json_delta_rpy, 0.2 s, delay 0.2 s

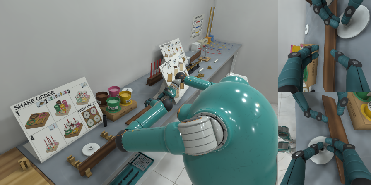R 424 -226 45, 26 61 -75, 96 -16 21, 5, tips 0 -12 143, 12 9 146, -12 13 145. L 455 -142 66, 70 -44 -57, -62 2 -78, 31, tips 0 25 146, 12 -23 147, -12 -23 147. Base. Camera -80 709 722, 52 -71 -48, -81 -59 0

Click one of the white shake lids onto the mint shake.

{"right": {"position": {"x": 1.2, "y": -0.1, "z": 1.9}, "grip": 0.05, "thumb": {"thumb_x": 0.0, "thumb_y": -3.7, "thumb_z": 1.7}, "index": {"index_x": 0.0, "index_y": 2.2, "index_z": 0.6}, "middle": {"middle_x": 0.0, "middle_y": 2.4, "middle_z": 1.8}}}
